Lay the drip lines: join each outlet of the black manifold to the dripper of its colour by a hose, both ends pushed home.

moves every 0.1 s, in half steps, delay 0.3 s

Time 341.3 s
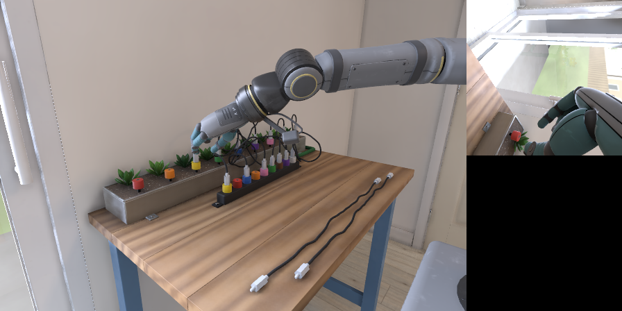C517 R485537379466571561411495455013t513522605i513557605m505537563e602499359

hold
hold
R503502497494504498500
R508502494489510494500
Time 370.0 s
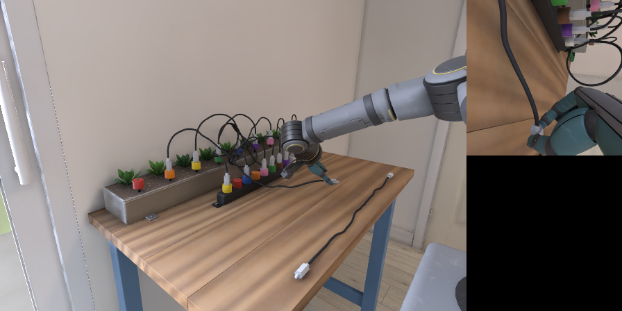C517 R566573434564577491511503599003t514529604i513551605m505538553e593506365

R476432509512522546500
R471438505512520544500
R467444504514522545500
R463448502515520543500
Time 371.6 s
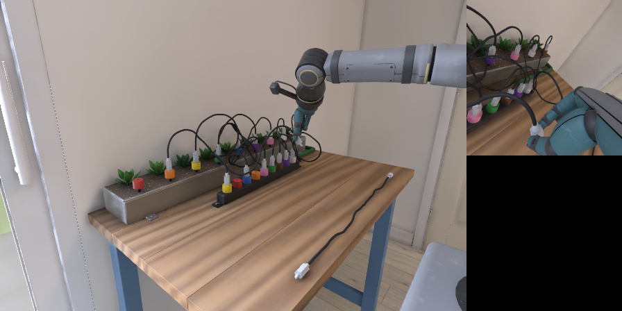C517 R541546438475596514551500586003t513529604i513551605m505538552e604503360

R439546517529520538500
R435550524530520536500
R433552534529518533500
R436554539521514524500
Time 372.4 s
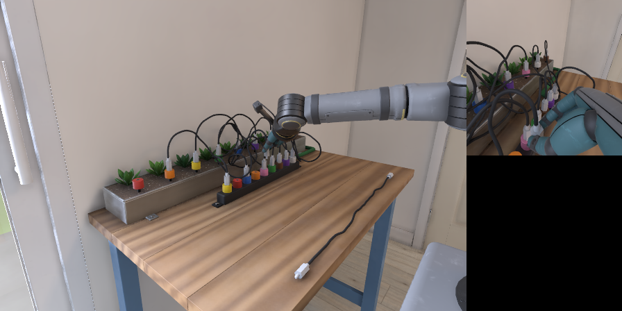C517 R522558446450573546568500574003t513529604i513552605m505538552e595516366

Re495520502
Rt500510497
R500502500i501490497
hold
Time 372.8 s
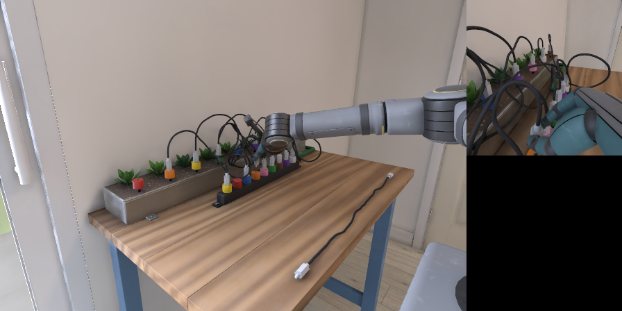C517 R518565449449571549569500572003t514529604i513551605m505538552e591520367

hold
R498500499499500497500
R498502499498500493500
R496502501495500490500
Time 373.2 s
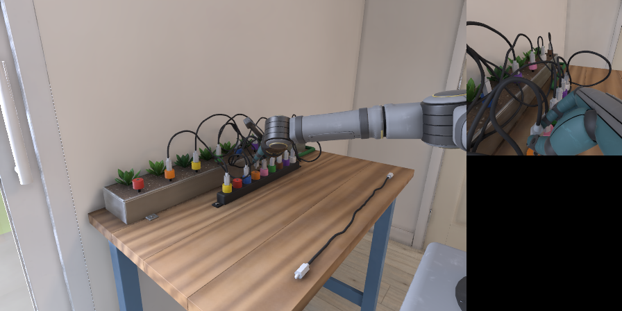C517 R518566449449571549569500572003t514529604i513552605m505538552e591521367

R494504500494500487500
R494504500494500487500
R496504501495500490500
R498504499
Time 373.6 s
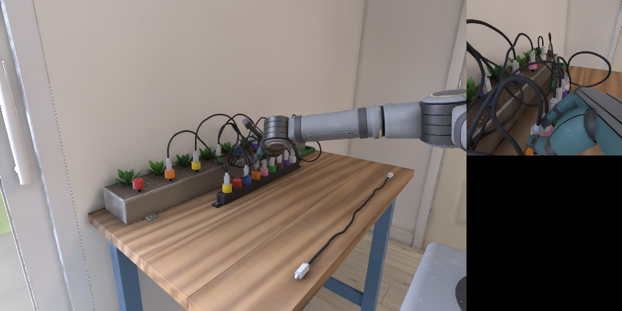C517 R518566449451572548569499572003t514529604i513552605m505538552e590521367

R498504499
hold
R500502500
hold
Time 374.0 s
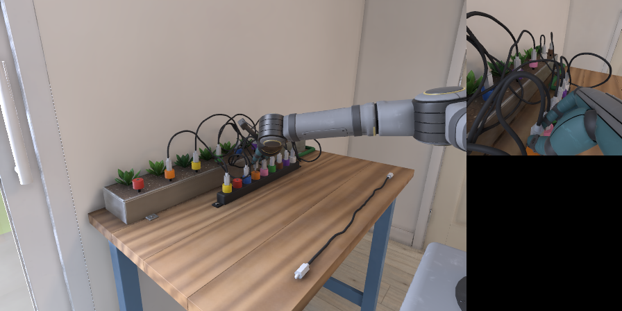C517 R517567449455576546569497572003t514530604i513552605m505538552e588520368

hold
hold
R500500500499500497500
R499500502498500495500
R499502502
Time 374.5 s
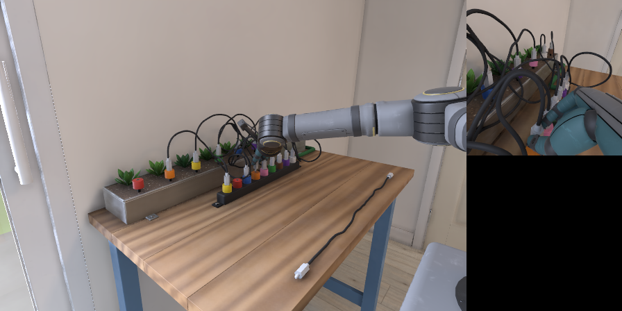C517 R517568449455577546569497572003t514530604i513552605m505538552e588520368

R499504502
R500508500
R500508500
R498508499
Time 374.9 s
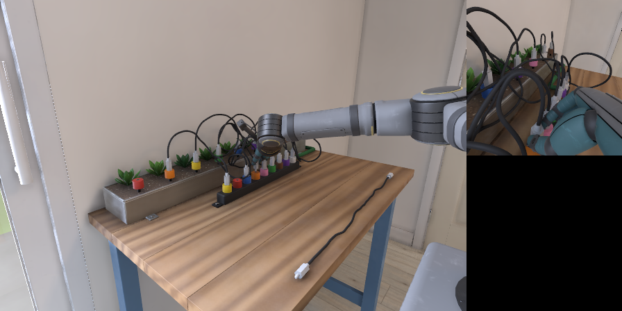C517 R517568449457578545569496572003t514530604i513552605m505538552e587520368

R498508499
Rt499511496i502488496
R498506499t499513495i503486495
Rt499515494i503484494
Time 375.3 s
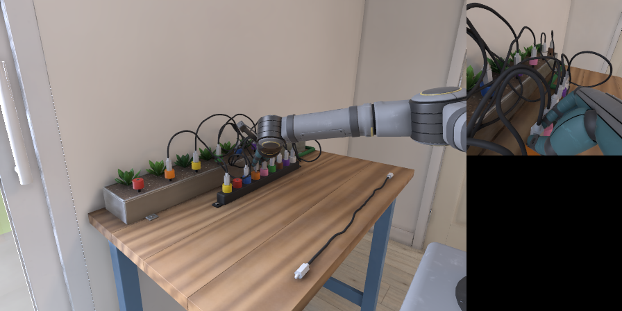C517 R517569449457578545569496572003t514530604i513552605m505538552e587520368

Rt499517493i503482493
Rt500519491i503480491
Rt500521491i503477490
hold
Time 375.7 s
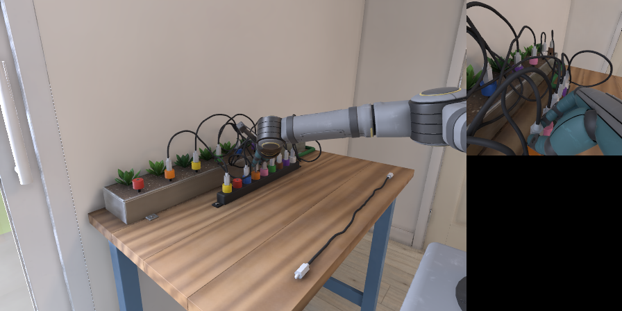C517 R517569449457578545569496572002t515530604i514551605m505538552e586520368

R498504499t500524488i505474487
R496504499t501530484i506469483
R496504499t502531483i506469482
R494506498i506468482
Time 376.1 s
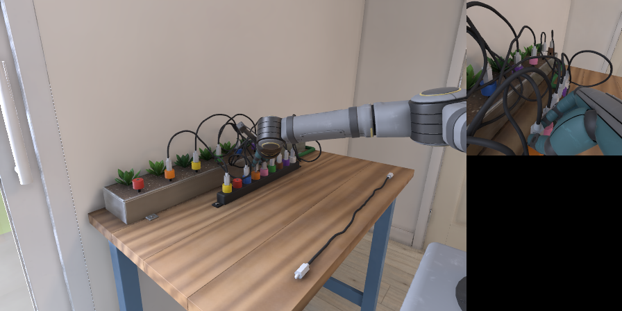C517 R517569449457578545569496572002t515531604i514551605m505538552e586520368

R494510498
R494512498
R494514498
R494516498
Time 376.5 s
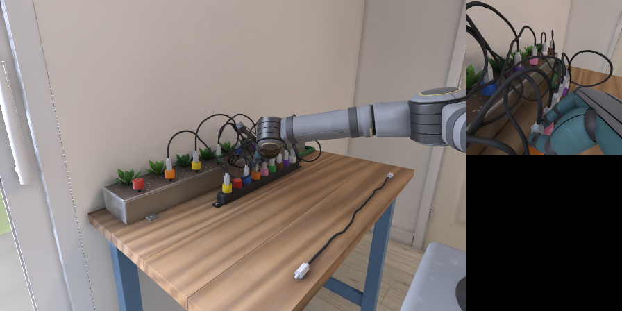C517 R517569449457578545569496572001t514531603i513551605m505538552e586521368

R493520496t503530483i507466480
R493522496
R493522496
R492520497
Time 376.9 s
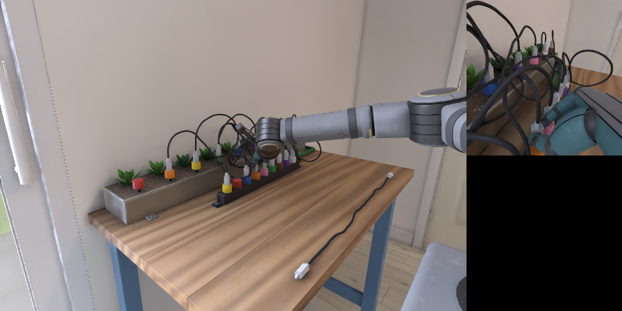C517 R516570449457578546569496572000t515532603i513551605m505538552e586521368

hold
hold
hold
R498510499
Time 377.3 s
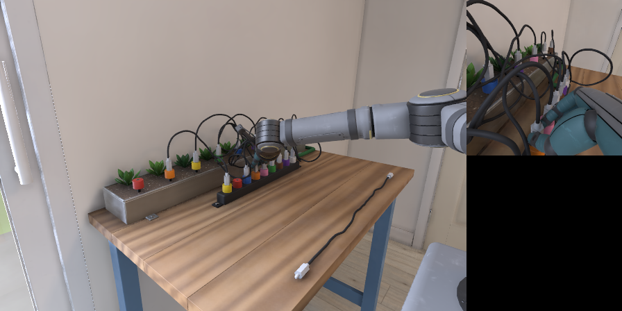C517 R516570449457577546569495572000t516532603i514551605m505538552e586521368

R502502501t502530484i507467481
R503500503t500522490i504474488m500500502
Rt498506498i501490497m500499506
Rt497493501i499503500
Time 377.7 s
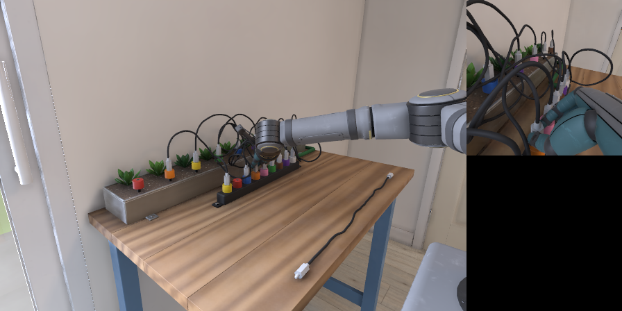C517 R516570449457578546569495572000t516532603i513551605m505538552e586521368

Rt497492501i499505500m500499507
Rt497492501
Rt498493500i500504500m500500504
Rt498495500i500501500
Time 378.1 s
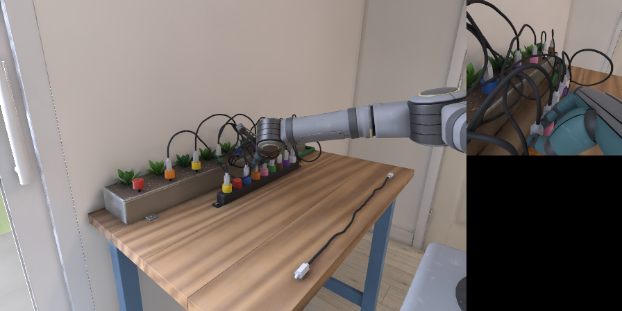C517 R517570449457578545569496572006t514527604i513554605m505537558e586521368

R500498500i500499500
R500492500501500498500
R499482502i500499500
R501476503t500499500
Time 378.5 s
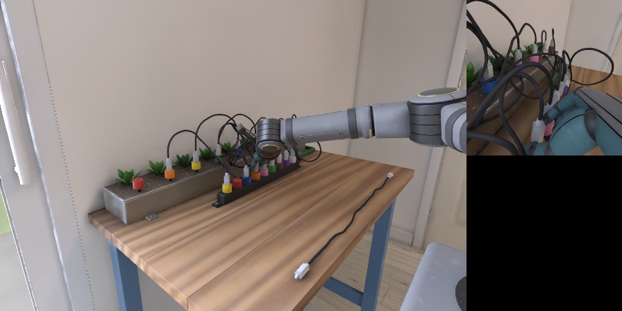C517 R517570449457578545569496572013t512521604i513557605m505537562e586521368

R501474503503500499500t501500500
R501480503
Rt501502500
hold
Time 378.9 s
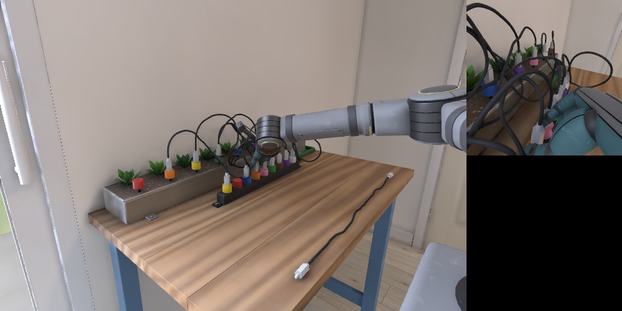C517 R517568450457578545569495572014t511520604i513556605m505537562e586519368

R500498500t501502500
R500498500
hold
hold
R506500502
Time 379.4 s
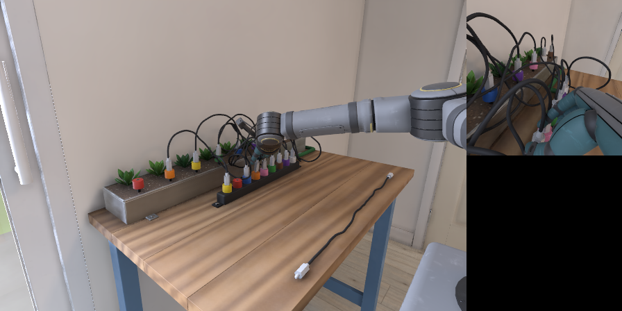C517 R517566450458578546569495572011t513523604i513556605m505537562e586518368

R509500503t500502500i500497500
R511500504t500504500i500495500
Ri500495500
Rt500504500i501494500
Rt500504500i501494500
Rt500504500i501494500
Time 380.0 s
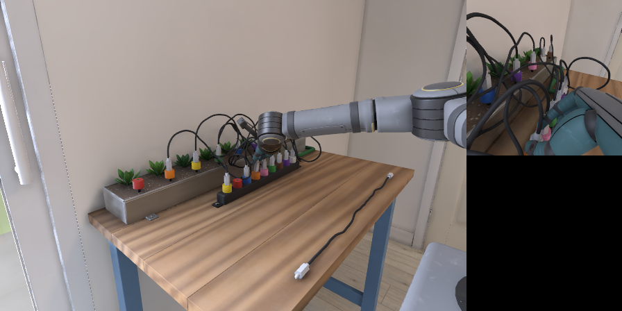C517 R518566450458578546569495572008t513525604i513553606m505537562e587518368

Rt500504500i501494500
Rt500503499i500496498
Rt500508497i501491496m500500498
Rt501517495i503482493m500500497
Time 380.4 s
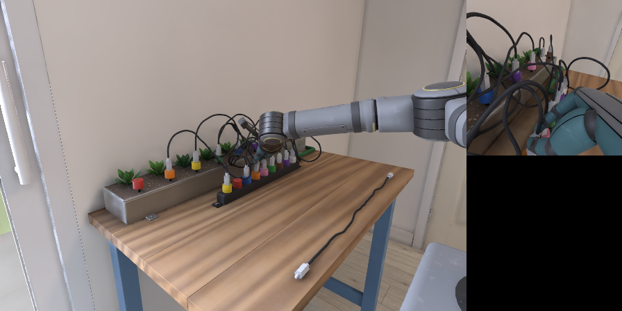C517 R518566450458578546569495572002t513528605i514548606m505537562e587518368

Rt501518494i503482493
R496500499m500500497
R492502497t501518493i503483492m500500497
R491504497
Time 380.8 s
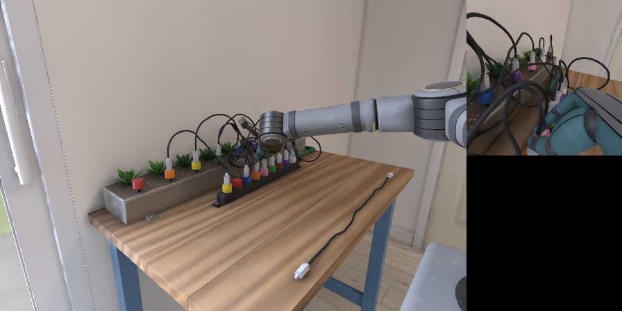C517 R518566450458578546569495572000t514530604i514544605m505537560e587518368

R492508497m500500497
R496512499
R496514499
R496518501m500500498
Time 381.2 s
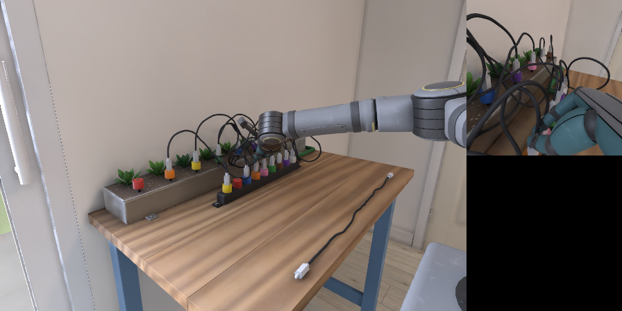C517 R518566450458578546569495572000t514530605i515544606m505537557e587518368

R496520501
R497524501
R497526501m500501498
R497530501e497520501
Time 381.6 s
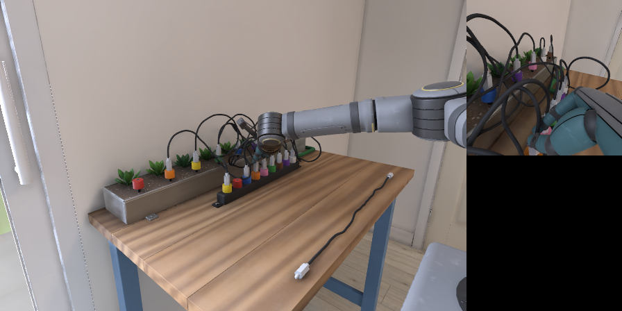C517 R517566449457578547569494572000t514531604i515544606m505537555e586518368

R496532501
R496534501
R495536502
hold
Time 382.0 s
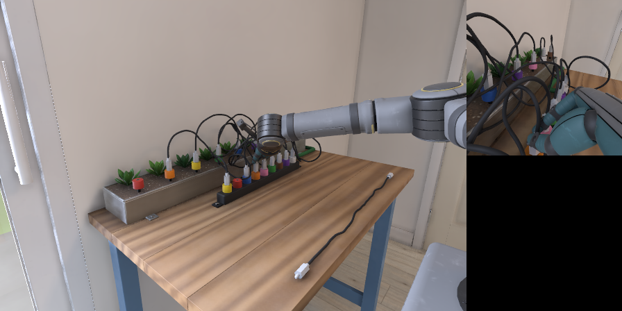C517 R517567449457577547569494572000t515531604i515545606m505538553e586519368

hold
hold
R498512499
R502500501
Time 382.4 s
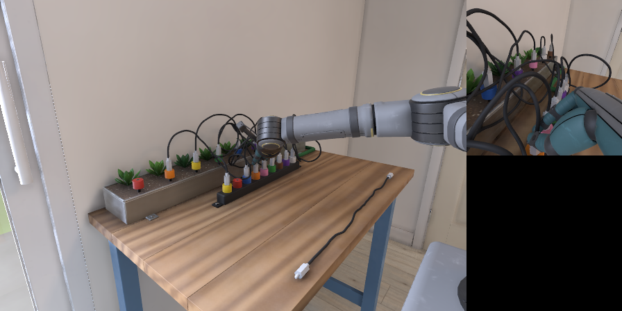C517 R517568450457577547569494572000t516532604i515545606m505538552e586520368

R502496501t498510496i500487494m500499502
Rt498498499i499500498m500498506
Rt497491500i498510499m500500507
Rt498490501i499512500m500500507
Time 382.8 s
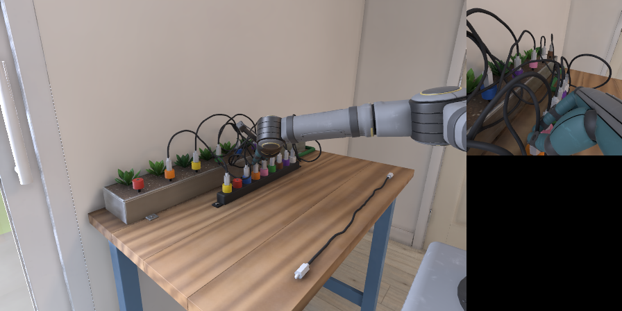C517 R517568450457577547569494572000t516532604i515546606m505538552e586520368

Rt498490501i499513500m500500504
Rt499495500i499506500m500499503
Rt500499500i500501500m500500502
R501498498
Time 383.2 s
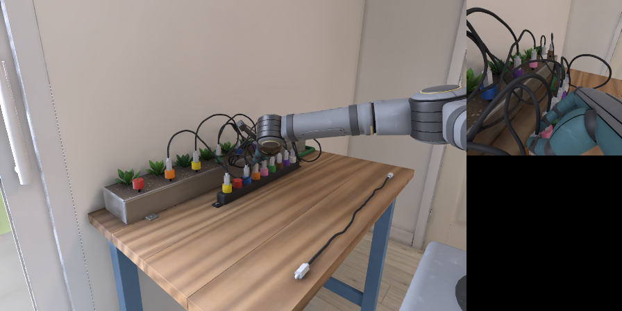C517 R517568450458578546569495572010t513524604i513554605m505537560e587519368

R508484490
R518466479
R531440466
R540420457500498500500e560456480
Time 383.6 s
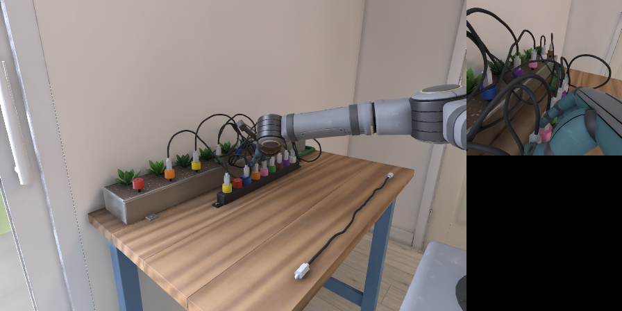C517 R517567449458578546569495572014t513521604i513558605m505537562e587519368

R548400453500492500500e576448469
R550386447500482500500e588448458
R547386436499470502500
R542398421499460502500
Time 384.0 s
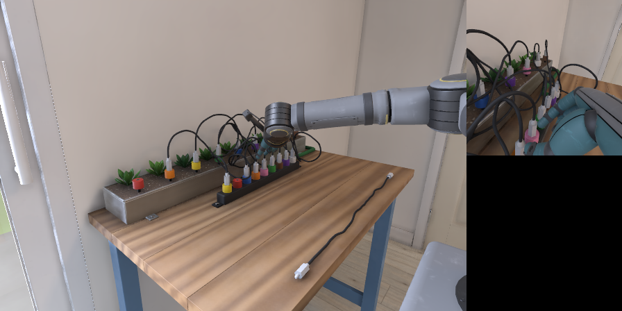C517 R522559445457578546569495573014t513521604i513557605m505537562e592515366

R528428412499452504500
R512458409499448504500
R494484413499446504500
R480498421498446506500
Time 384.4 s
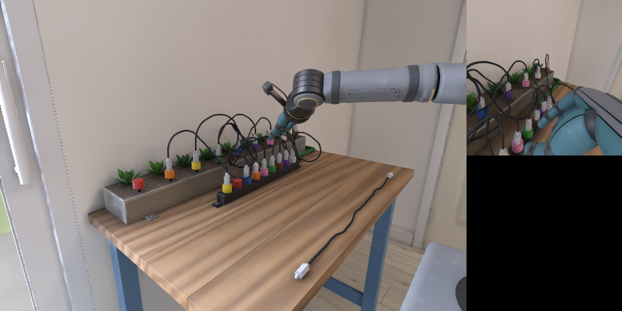C517 R529540433449577538554495584013t513521604i513557605m505537562e611506356

R473504431498446506500e546526465
R471506435496446505500e538528471
R475508437496446505500
R478508435496446505500
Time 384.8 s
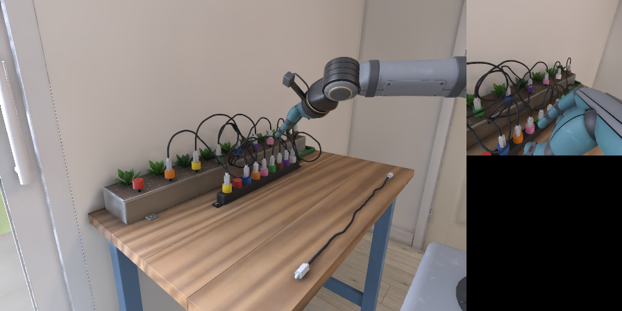C517 R528539419439576521529497596013t513521604i513557605m505537562e621507349

R482506430496446505500
R485506427497446503500
R491508423497446503500
R494510418497446503500
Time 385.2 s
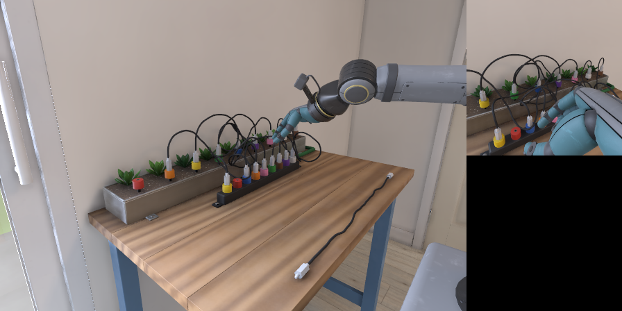C517 R524540409434575501501499600013t513521604i513557605m505537562e626511344

R498516413497446503500e527554471
R502524408495446502500e522568474
R507542405495446502500
R516558404495446502500
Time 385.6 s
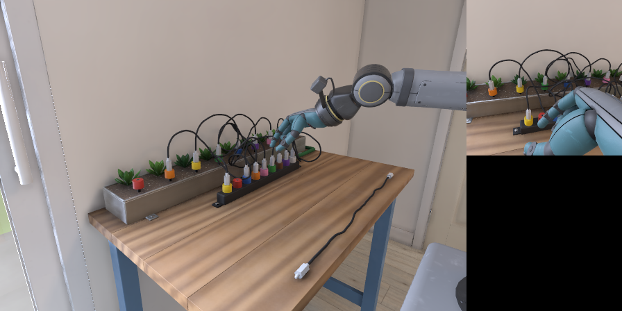C517 R523541395435574481473500596013t513521604i513557605m505537562e630515340

R529578404495448502500
R539590405496452501500
R546600408496456501500e522560429
R544606414496460501500e520534435
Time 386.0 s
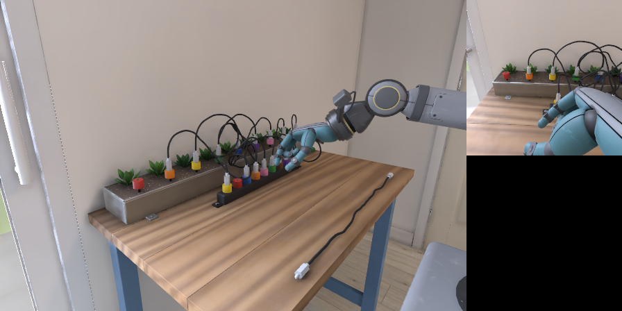C517 R525549380442572462447502585013t513521604i513557605m505537562e633528334

R537608428497468501500e516512448
R526604443498478499500e512510460
R516592459
R508576471
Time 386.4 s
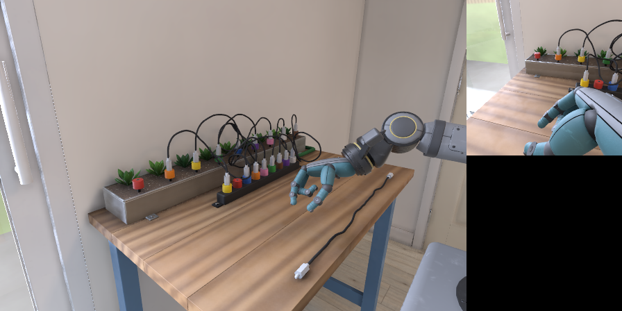C517 R533565366451571449430503571013t513521604i513557605m505537562e637535324

R501550484
hold
R499510497
hold
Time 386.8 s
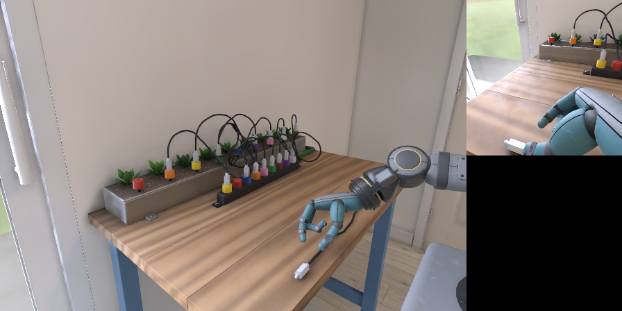C517 R535577360454570446427503568013t513521604i513557605m505537562e637537320

hold
R499500502
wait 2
R499500504
hold
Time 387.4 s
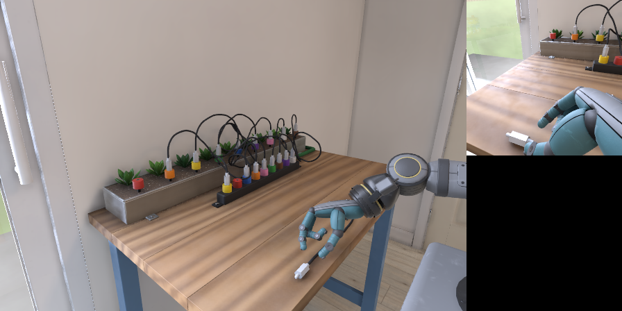C517 R535579360454571446426503568013t513521604i513557605m505537562e637537320

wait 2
R489508494
R480516485500498500500
R472528478
R470534475e494510513
R477536481e493516508
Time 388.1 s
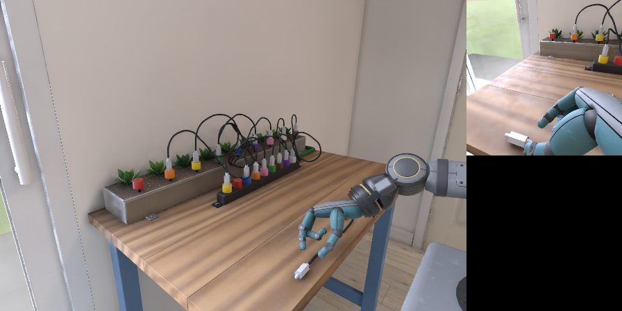C517 R534580359454571446426504568013t513521604i513557605m505537562e637537321

R487532489e494516504
R493522496
hold
hold
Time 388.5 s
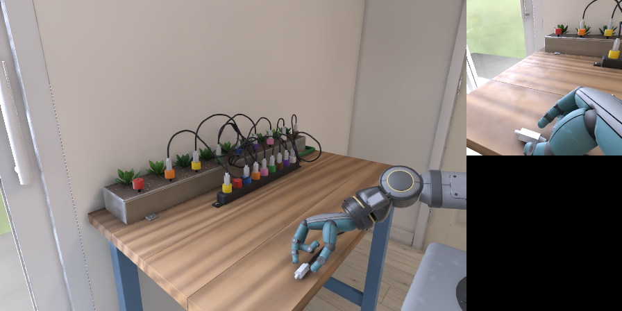C517 R530585356454571446426503567013t513521604i513557605m505537562e636539322

Rt500503500i499499500
Rt499505500i499497500
hold
Rt499505500i499496500
Rt500505500i500496500
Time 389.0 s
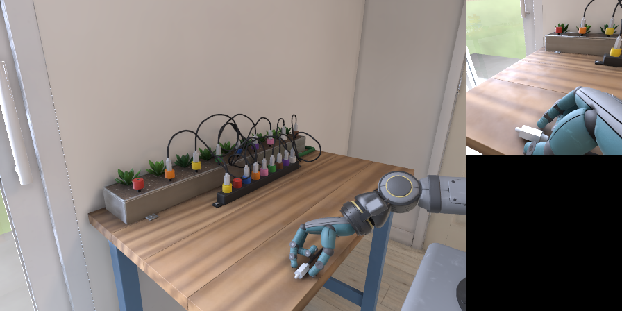C517 R530586356454571446426503567011t513523605i513557605m505537562e636540322

Rt500505500i500495500
Rt500505500i500495500
Rt500505500i500494500
R501508498499498497500t500507498i500492498
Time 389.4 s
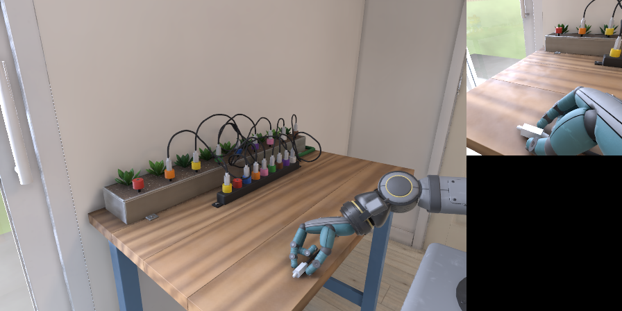C517 R530586356454571447426502567006t513528605i513555606m505537562e636540322

Rt501518492i502480492m500500498
Rt503529485i505470485m500500497
R501508498t503530483i506468482
Rt504530483m500500497
Rt504530484i506469484m500500497
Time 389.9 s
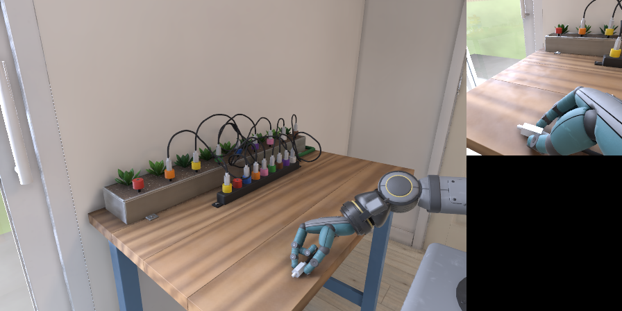C517 R530585356454571446426502567002t513531604i513553606m505537562e636540322

hold
Rm500500497
hold
hold
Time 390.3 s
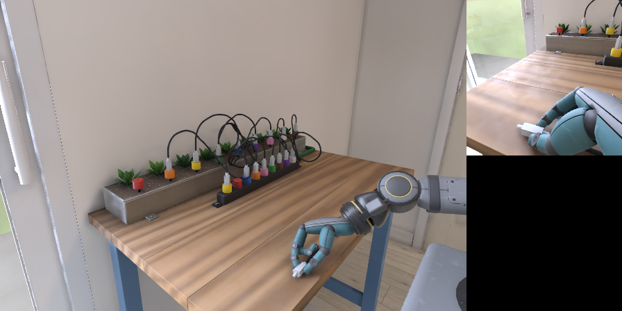C517 R530586356454571446426503567000t513532604i514552605m505537558e636540322

R498486499t503528485i505472485m500500498
R497462501t503527487i505473487m500500498
R490428509501498498500t503525488i504474488m500500498
R481402519503498497500t503519492i503481492m500501498e495466532
R463388534509492492500t503512496i502488496
R446382547515488488500t504514495i502487495
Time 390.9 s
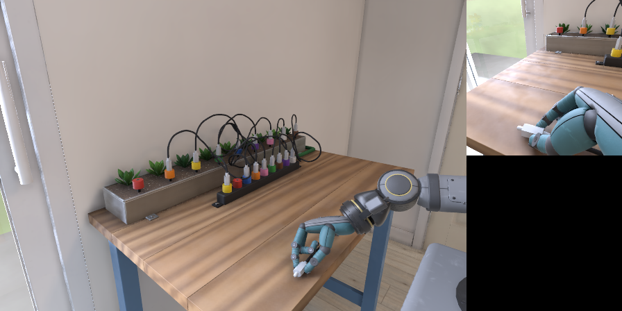C517 R530583356455571446426503567000t512531604i513552605m505537554e636537323

R433380560520482484500t504517494i502485495
R425378565525478481500t504519492i503483493
R418380565531476479500t504522491i503481492e413420618
R416382560534474480500t504523490i504479491e406418603
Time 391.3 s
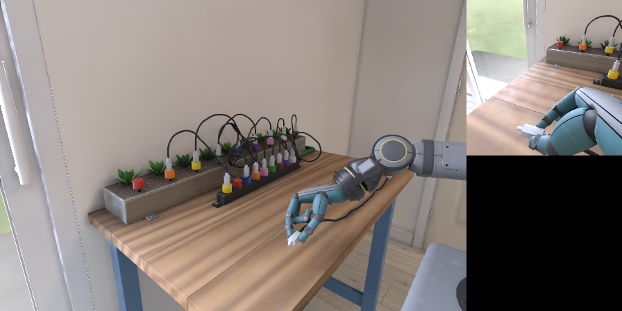C517 R525567361460576448423504564002t512530604i513552605m505538553e633529336

R415396556539472479500t505524489i504478491e398418588
R415412551541472480500e395420572
R412432546540470482500e393432560
R414450542542470483500e395442548
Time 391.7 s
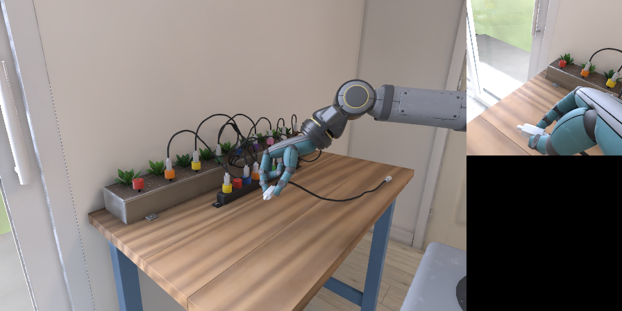C517 R514549371476587456416504554002t512530604i513551605m505538553e619516353

R415468538541470485500e400454538
R421482534543472485500e408460528
R427490528544472488500e419470521
R433494522544472488500
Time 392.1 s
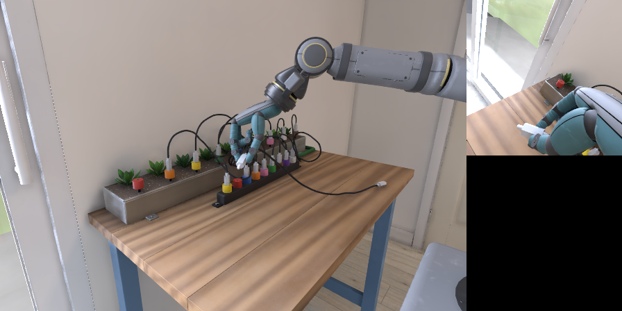C517 R501539379491596473408503540002t513531604i513551605m505538553e602506361

R442494516546470490500
R445494513545470492500
R448496510544470494500
R446496511544470496500
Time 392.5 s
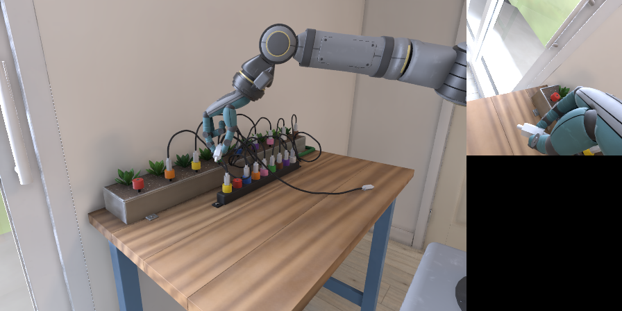C517 R491537384500600493404502528002t513531604i513552605m505538553e592503364

R442496516546470497500t504521491i504481492
R435496522545470498500t503514495i502488496
R426496532546470501500t503511496i500490496e442502503
R417498539546470501500t504513495i496488495e433510504
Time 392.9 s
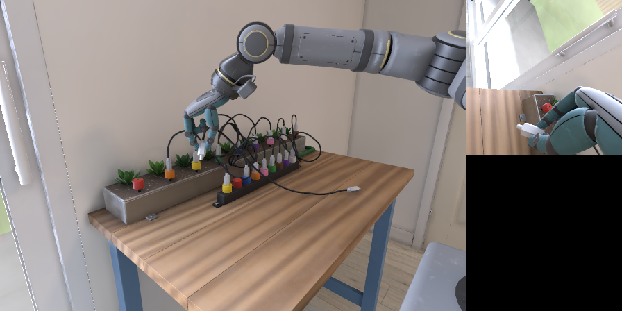C517 R482537387503598519401501510002t513531604i513552605m505538553e582499364

R405498548546470503500t505516494i500485494e423516503
R399498554545470505500t504519493i502483494e417522501
R389500559544472507500t504521491i503481493e410528497
R385510564544472509500t503523490i503479492e405538493
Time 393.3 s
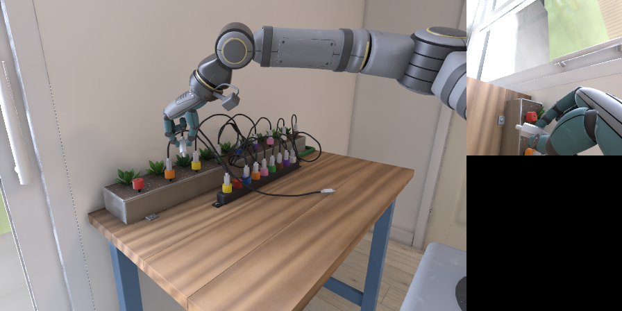C517 R470536392498591542400500494002t513530604i514552605m505538553e573499365

R389534564537476509500t503524489i503477490e404550490
R403560560531480508500e415560488
R431582546i504478490e431562491
R457594532511492504500
